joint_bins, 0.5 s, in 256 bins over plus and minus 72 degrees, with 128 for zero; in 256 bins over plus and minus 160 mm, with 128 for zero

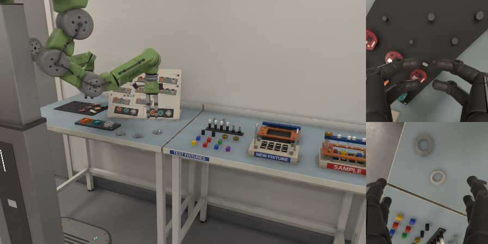R joints 30 -36 77 71 122 145 64, 372 -367 135, 0 0 -100, 89 46 0, 126, tips 18 -74 147, 18 74 147, -18 74 147, -18 -74 147. L joints 2 42 7 42 137 117 -1, 630 232 53, -8 6 -99, 76 65 -3, 19, tips 18 18 130, 18 -17 130, -18 -17 130, -18 17 130. Torso joints 761. Base. Camera -878 -1041 612, 87 35 -36, 38 -92 1

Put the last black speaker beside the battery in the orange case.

128 128 128 128 128 128 128 255 128 128 128 128 128 128 128 128 128 128 128 128 124 120 132 130 119 122 95 41 128 128 128 128 128 128 128 128 128 128 128 128 128 128 128 128
